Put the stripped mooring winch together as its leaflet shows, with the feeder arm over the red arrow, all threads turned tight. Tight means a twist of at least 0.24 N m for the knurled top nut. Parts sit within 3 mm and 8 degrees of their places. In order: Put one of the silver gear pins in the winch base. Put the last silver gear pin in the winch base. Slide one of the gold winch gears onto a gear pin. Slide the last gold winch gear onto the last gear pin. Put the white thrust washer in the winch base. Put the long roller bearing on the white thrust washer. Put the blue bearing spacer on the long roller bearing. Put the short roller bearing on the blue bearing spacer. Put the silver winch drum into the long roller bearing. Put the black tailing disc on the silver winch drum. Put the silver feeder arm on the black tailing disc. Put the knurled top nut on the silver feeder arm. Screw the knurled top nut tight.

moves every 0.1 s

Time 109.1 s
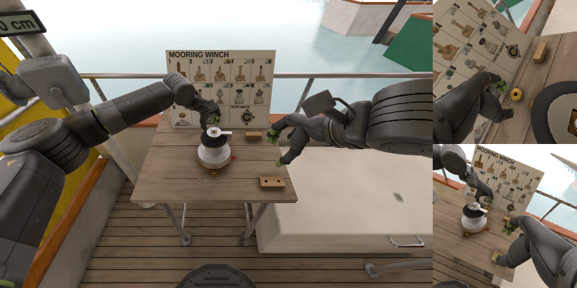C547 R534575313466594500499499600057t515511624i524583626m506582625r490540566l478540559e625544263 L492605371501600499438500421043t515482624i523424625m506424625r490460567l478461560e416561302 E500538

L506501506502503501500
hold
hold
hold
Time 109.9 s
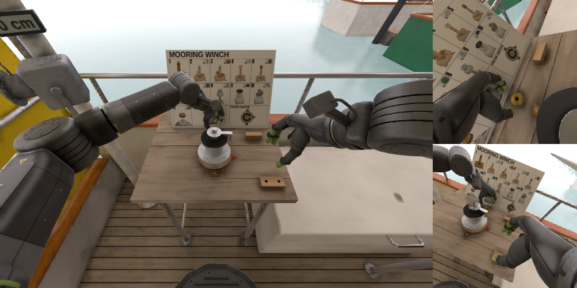C547 R534575313466594500499500600057t515511624i524583626m506582625r490540566l478540559e625544263 L494606373500600500436500423043t515482624i523424625m506424625r490460567l478461560e419561303 E500538

hold
hold
hold
L501502497
L503506496
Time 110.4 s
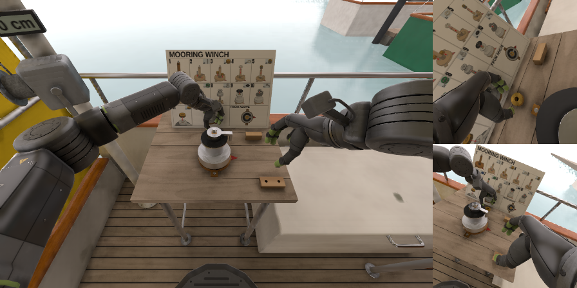C547 R534575313466594500499500600057t515511624i524583626m506582625r490540566l478540559e625544264 L495606373500600500436500423043t515482624i523424625m506424625r490460567l478461560e419561303 E500538

L504513495
L505516494
L504515495
L502510497
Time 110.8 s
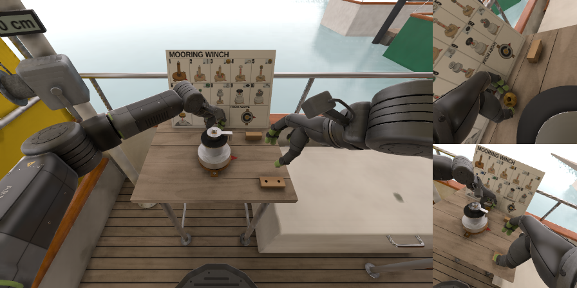C547 R534575313466594500499500600057t515511624i524583626m506582625r490540566l478540559e625544264 L497612371500600500436500423043t515482624i523424625m506424625r490460567l478461560e420564303 E500538

L500505498
hold
hold
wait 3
L498499499
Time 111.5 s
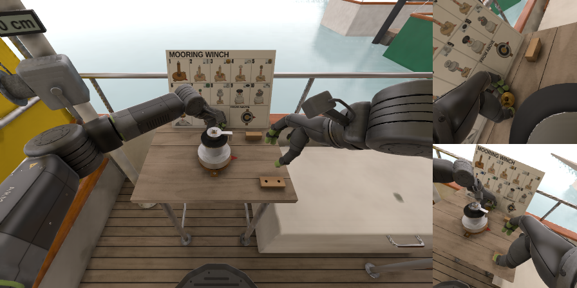C547 R534575313466594500499500600057t515511624i524583626m506582625r490540566l478540559e625544264 L497614371500600500436500423043t515482624i523424625m506424625r490460567l478461560e420565303 E500538

hold
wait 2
Lt500494500i500505500m500505500
Lt500490500i500510500m500510500
Lt501489498i500505499m500505499r500500498l501500499
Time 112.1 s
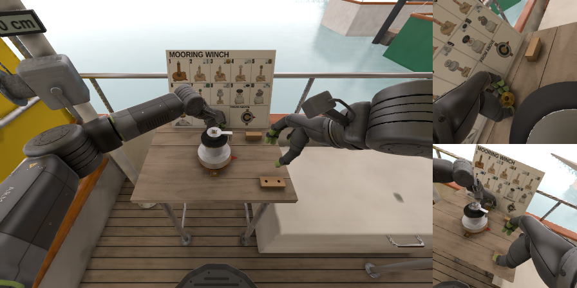C547 R534575313466594500499500600057t515511624i524583626m506582625r490540566l478540559e625544264 L497614371500600500436500423034t515477624i524429625m506428625r490460567l478461560e420565302 E500538

Lt500501500i500501500m500501500r500500499
Lt501490498i499505499m500505498
Lt502474492i498515496m499515495r500499498l500500498
L499499499t504459482i498522493m499521491r500500497l500500497
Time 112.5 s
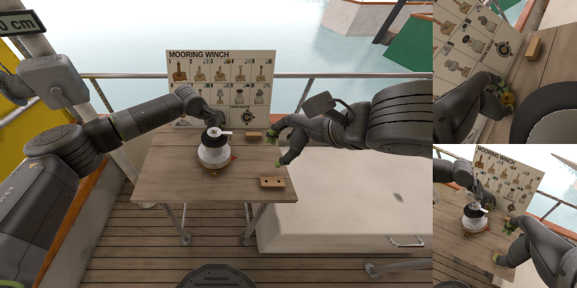C547 R534575313466594500499500600057t515511624i524583626m506582625r490540566l478540559e625544264 L497614371500600500436500423030t515475624i523431625m506430625r490460565l479461559e420565302 E500538

L499498499t505459482i498521493
L499492499500499500500t505461483m500519492r500500497l501499497
L499484499500498500500t505464485i497519494m500518493r500500497e500489501
L499477497500493500500t504468487i497517495m500516494l500499498
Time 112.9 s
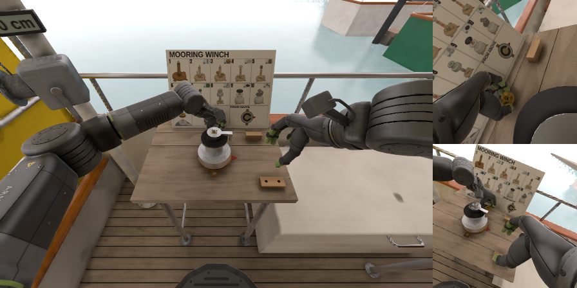C547 R534575313466594500499500600057t515511624i524583626m506582625r490540566l478540559e625544264 L497611371500600500437500422027t515473624i525432625m506432624r490460561l479460555e420563303 E500538

L499474495500487500500t503472490i497514496m499514495r500500497l500500498
L499474493500483500500t503477492i497512497m499512496l500500498
L499473493500481500500t503480494i497511497m500510497r500499497l500499498
L499474493500481500500t502482495i498510497m501509497
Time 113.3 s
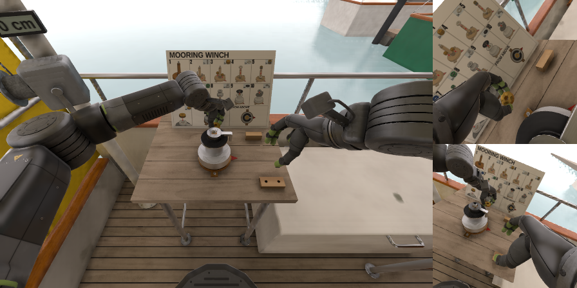C547 R534575313466594500499500600057t515511624i524583626m506582625r490540566l478540559e625544264 L496601369500600500457500410027t515474624i524431625m505431625r490460558l479460552e419557303 E500538

L500474493500481500500t502484495l500499499
L500474492500480500500m500509497r499499499l500499499
L499474492500480500500t502479494i498511498m500510497e510480502
L499473493500481500500t503473491i498514496m499513495r499499499
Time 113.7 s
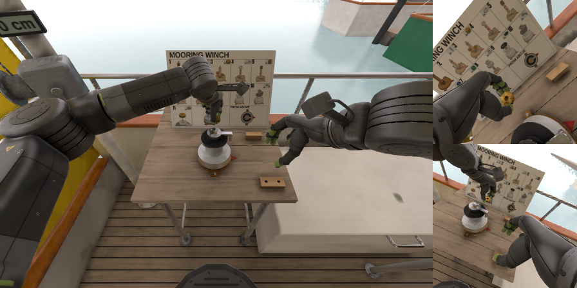C547 R534575313466594500499500600057t515511624i524583626m506582625r490540566l478540559e625544264 L497590366500600500484500401028t515475624i524432625m506431625r490458557l478458551e422550304 E500538

L499474493500481501500t503470490i498516496m499514495r500498499
L499476492500480501500t503471490
L499478490500480500500t503472490i497515495
L499479488500481500500t503474491m500513495
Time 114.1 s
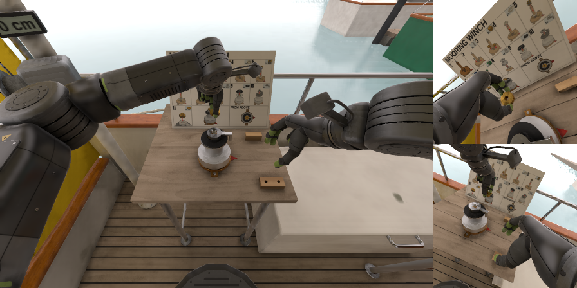C547 R534575313466594500499500600057t515511624i524583626m506582625r490540566l478540559e625544264 L496581363500600501514500401027t515474624i524432625m505432625r490457556l478458551e428543305 E500538

L498482486500481500500t503476492i498513496m501511496
L498486483500481500500t503477493i499512497
L498490481499481500500e512485499
L499492478499480500500t502478494m500510497e511475496
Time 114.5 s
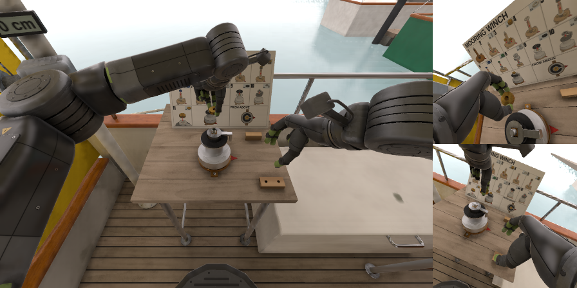C547 R534575313466594500499500600057t515511624i524583626m506582625r490540566l478540559e625545264 L496575357500600501537500407027t515474624i524432625m506432625r490457556l478458551e432538305 E500538

L498494477500480500500t502479494i497511497e511474495
L498496475500481501500m500509497e511475494
L498499474500481500500t502480494i498510497e512476494
L498500477500482500500e511480494
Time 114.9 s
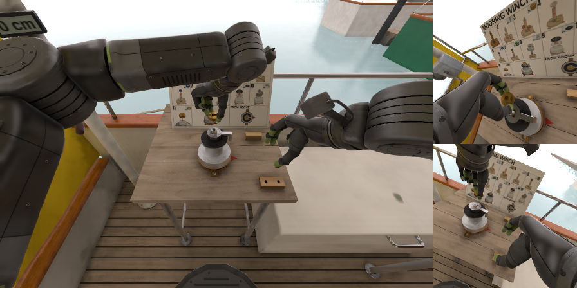C547 R533575313466594500499500600057t515511624i524583626m506582625r490540566l478540559e624544264 L495574346500600501565501424028t515475624i524432625m506431625r490457556l478458551e436527302 E500538

L498501480499485500500e510484494
L498504486499490500500t502478494i498512497m500510497e507489496
L498509492499495500500e505497499
R499497499500500500500 L499504497500498500500t502477493m499511496e503497499
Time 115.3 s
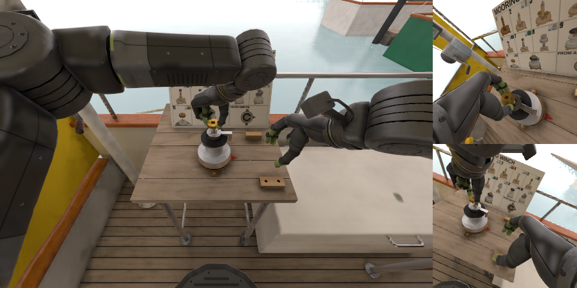C547 R533575313466594500499499600057t515511624i524583626m506582625r490540566l478540559e624544264 L495576340500600500577500436028t515474624i524432625m507431625r490457556l478458551e439522300 E500538

Lt502478493e501500500
Lt503479494
R499500499
hold
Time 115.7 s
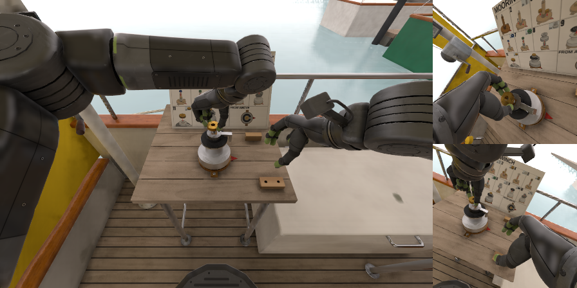C547 R534575313466594500499500600057t515511624i524583626m506582625r490540566l478540559e624545264 L495577340500600500577500436028t515474624i524432625m505432625r490457556l478458551e439523301 E500538

L500500499t502479494i498511497m501510497
L501501499e505495498
L501502499e504493497
L500501499e503493497
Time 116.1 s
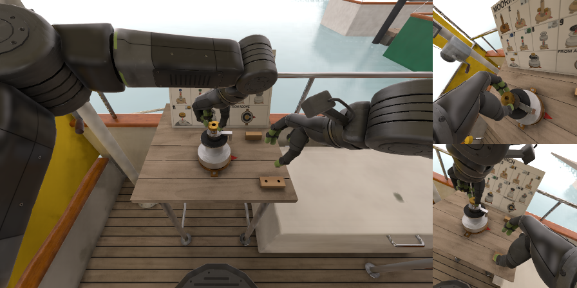C547 R533575313466594500499500600057t515511624i524583626m506582625r490540566l478540559e624544264 L496578340500600500577500436028t516474624i524432625m506432625r490457556l478458551e440521300 E500538

L499501498t501480494m500510496
L499502499
L499502500
L499502499
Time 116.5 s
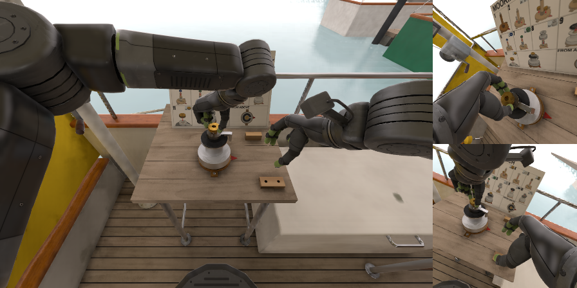C547 R533575313466594500499500600057t515511624i524583626m506582625r490540566l478540559e624544264 L496579340500600500577500436028t515475624i524432625m506432625r490457556l478458551e441520300 E500538

L499502499
L499502499t502478494
hold
L499499499
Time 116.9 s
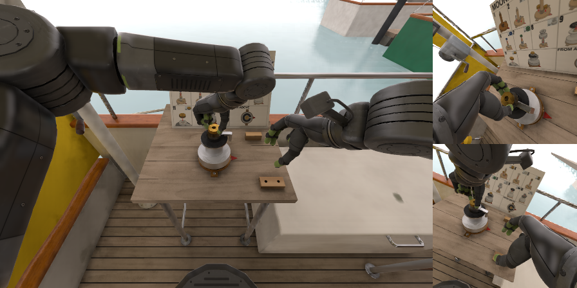C547 R533575313466594500499500600057t515511624i524583626m506582625r490540566l478540559e624544264 L496580340500600500577500436028t515475624i523432625m506432625r490457556l478458551e441521300 E500538

hold
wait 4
L498499499500522500500
L498499499500543500500
L498499499500553499500e453500494
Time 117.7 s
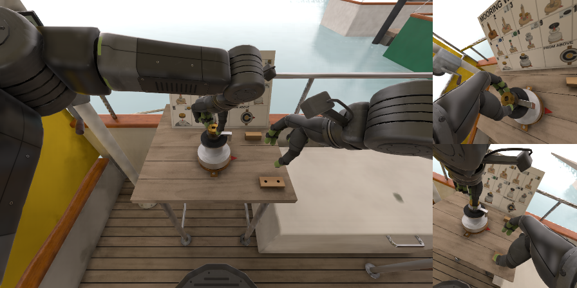C547 R533575313466594500499500600057t515511624i524583626m506582625r490540566l478540559e624544264 L495580340500600500562500421028t515475624i523432625m506432625r490457556l478458551e433521299 E500538

L498499499500553500500
L498499499500554500500
L498500499500554500500e454518492
L498500500500552499500
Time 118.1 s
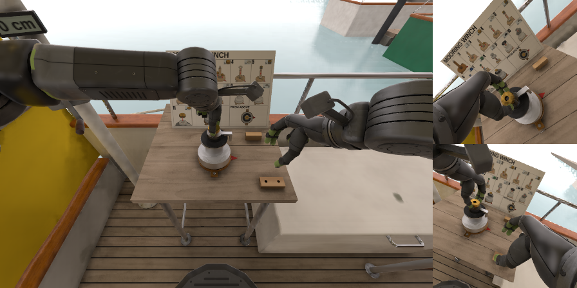C547 R534575313466594500499500600057t515511624i524583626m506582625r490540566l478540559e625544264 L496580340499600500489500401028t516475624i523432625m506432625r490457556l478458551e413525296 E500538

L498500500500550499500
L498500500500547499500
L498500500500546499500
L498499500500545499500
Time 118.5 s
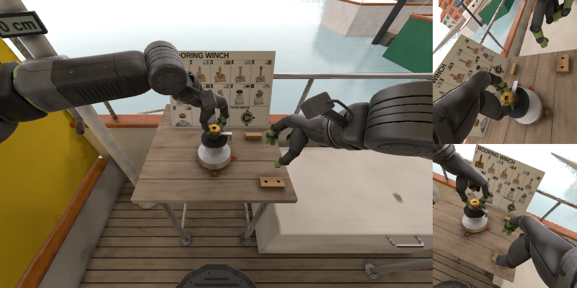C547 R534576313466594500499500600057t515511624i524583626m506582625r490540566l478540559e625545264 L496580340499600500421500439028t516474624i524431625m506432625r490457556l478458551e404535295 E500538

L498499500500546500500e507541511
L498500500499547500500
L498500500499550500500
L499500500499553500500t500480494i498513497
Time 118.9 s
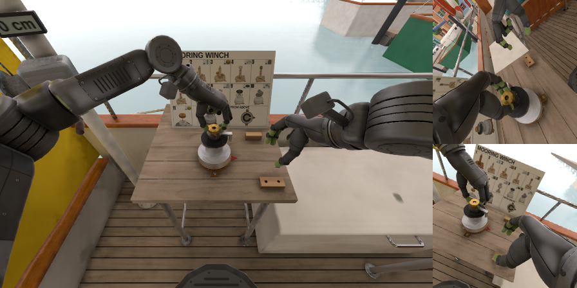C547 R534575313466594500499500600057t515511624i524583626m506582625r490540566l478540559e625545264 L495580340499600501400499502028t516473624i524430625m507431625r490457556l478458551e410548300 E500538

L499500500499555500500
L499500500499549500500e549496513
L499500499499530500500
L498499499500511500500
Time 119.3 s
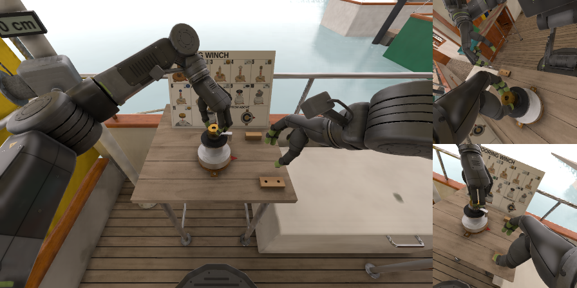C547 R534575313466594500499500600057t515511624i524583626m506582625r490540566l478540559e624544264 L495580340500600500422500562028t516474624i524431626m507431625r490457556l478458551e426549305 E500538

Lt499481494
hold
Lt500487497i499509498m500507498
L498500500500498501500t501496499i500502499m500502499
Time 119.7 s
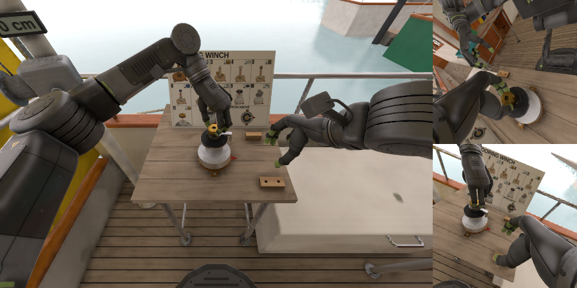C547 R533575313466594500499500600057t515511624i524583626m506582625r490540566l478540559e624544264 L495580340501600500423500564028t515474624i524431626m507431625r490457556l478458551e427549305 E500538

L498500500500492501500t501500500i500499500m500499500
L499500499500472501500t501501500i499498500m500499500
L499500499500453500500t501502500i499498500m500499500e455499488
L499499498500446499500t500502500i499498500m500498500
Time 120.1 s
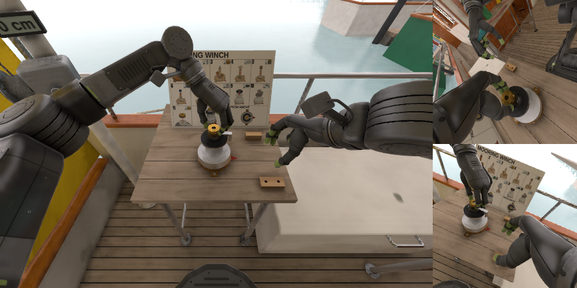C547 R533575313466594500499500600057t515511624i524583626m506582625r490540566l478540559e624544264 L495580341499600501409499541032t515475624i524428626m507429625r490457556l478458551e417549303 E500538

L500498498500447499500t500503500i500498500m500497500e461481483
L501498498500450499500e472465483
L501498498500454499500t500503500m500500499r500501502l500501501e483450482
L501498498500457499500i500501500m500501500r500502504l501502503
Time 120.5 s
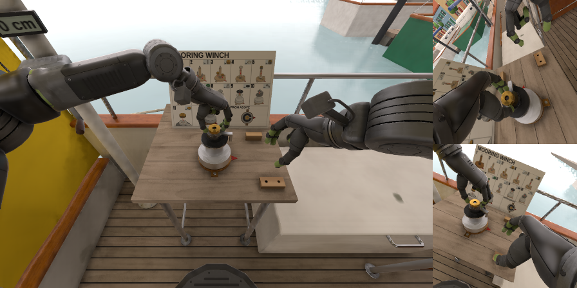C547 R534575313466594500499500600057t515511624i524583626m506582625r490540566l478540559e625545264 L496581340499600500408499461038t516478624i523426626m507426625r490457556l478458551e405536296 E500538

L500498499500458499500t500501500r500503505l501502506e504460489
L499500499500458499500r500501506l500500504
L499498499501457500500l500501503e516476498
L500499499500453500500r500499503l500500502
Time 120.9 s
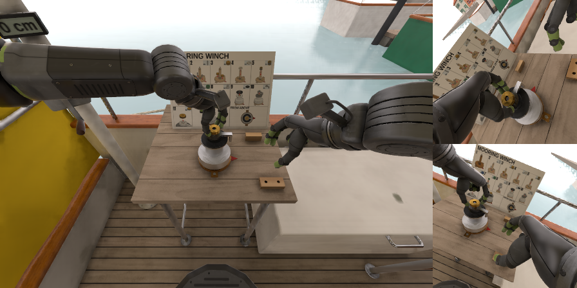C547 R534576313466594500499500600057t515511624i524583626m506582625r490540566l478540559e625545264 L496581340500600500447500415038t515479624i523427626m507427625r490459563l478460556e409522293 E500538

L500499500500448500500r500500502
L500498500500445500500r500500502l500500502e547480506
L500498499500441500500
L499498499500439500500r500501501e559490506
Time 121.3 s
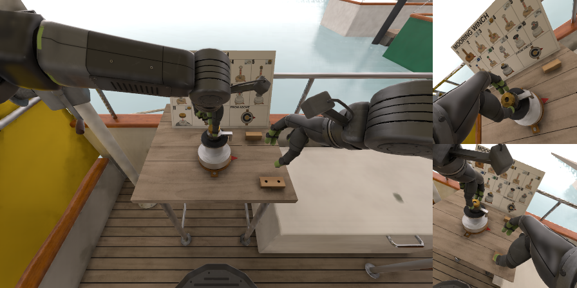C547 R534575313466594500499500600057t515511624i524583626m506582625r490540566l478540559e625544264 L496580341501600500512500401038t515480624i523427626m507427625r490459565l478460559e426514295 E500538

L499499499500438501500t500499500
L499499498500454501500
L499500498500478501500
hold
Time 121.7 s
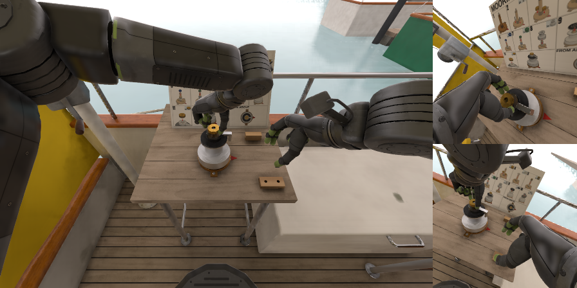C547 R533575313466594500499500600057t515511624i524583626m506582625r490540566l478540559e624544264 L495580341500600501577501436038t515480625i523427626m507427625r490460566l478460559e442514297 E500538

L498499498499499500500
hold
Li500502500m500501500
L500499499500501500500i500506500m500505500
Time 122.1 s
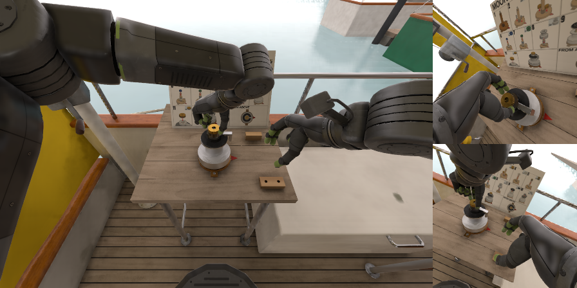C547 R533575313466594500499500600057t515511624i524583626m506582625r490540566l478540559e624544264 L495580341500600500577500436038t516480625i523427626m507427625r490460566l478460559e443515297 E500538

L500499499500502500500
L499499499500517500500i500506500m500505500e488496498
L499499499500539500500i500505500m500505500
L498499499500554499500t500493499i500503499m500503499e450500495
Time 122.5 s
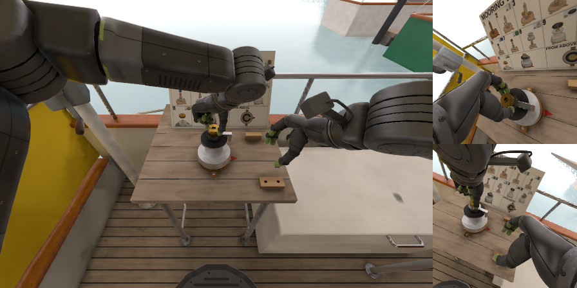C547 R533576313466594500499500600057t515511624i524583626m506582625r490540566l478540559e624544264 L495581341499600500557500418032t516480625i524434626m507433626r490460566l478460559e436514296 E500538

L499499498500559499500t501481496i499508497m499507497r500499498l501500498
L500499498500559500500t502470491i498513495m499511495r500500497e445514494
L500498498500556500500t501469490i498515495m499513495r500500497l501499497
L499498499500553499500t501469490i498517495m500514495r500500497e460522495
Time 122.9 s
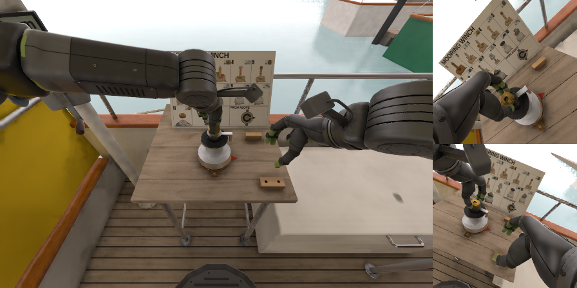C547 R534575313466594500499500600057t515511624i524583626m506582625r490540566l478540559e625545264 L496581340499600500477499403027t516476624i524434625m505434625r490460563l479460557e415519294 E500538

L499498499500548499500t501470490m500514494r500500497l500500498
L499498499500544499500r500500497l500500498
L499498499500543499500i497517494r500500497l500500498
L499498499500543499500e492542509
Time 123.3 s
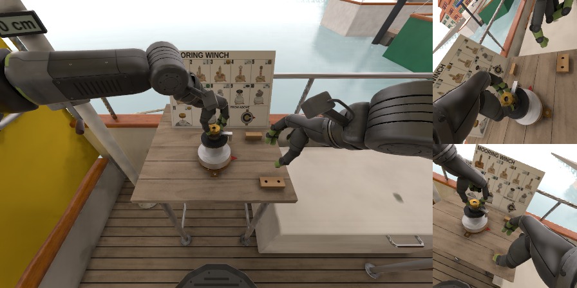C547 R534575313466594500499500600057t515511624i524583626m506582625r490540566l478540559e625544264 L496581340499600500421499439027t516476624i524434626m506434625r490460560l479460554e405529294 E500538

L499498499500542499500r500499497l500499498e503549514
L498498499499544500500
L498499499499547500500
L498499499500552500500r499499499l500499498
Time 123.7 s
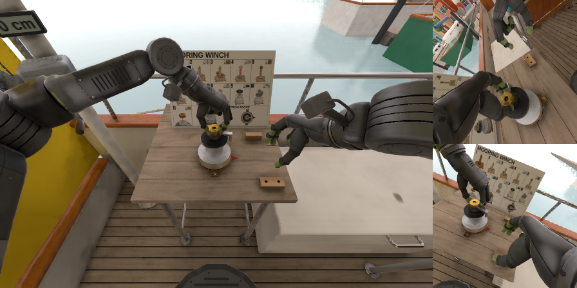C547 R534575313466594500499500600057t515511624i524583626m506582625r490540566l478540559e625544264 L496581340499600500400499498027t516476624i524434625m506434625r490459557l478459552e409545299 E500538

L498499499500556500500
L498498499499554500500
L498498499499534500500t501471490i497518494m500515494r500498499
L498498499499512500500
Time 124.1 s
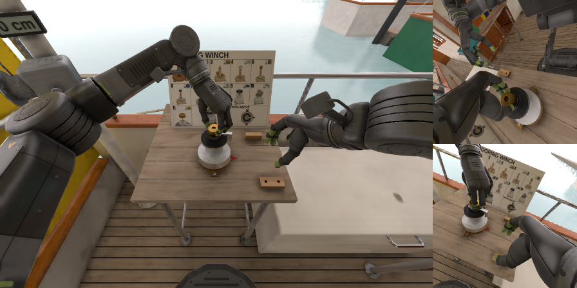C547 R533575313466594500499500600057t515511624i524583626m506582625r490540566l478540559e624544264 L496581340501600500422500562027t516476624i524434626m506434625r490458556l478458551e426549305 E500538

hold
L498498499500500501500
L498498499500501501500
L498498500500505501500
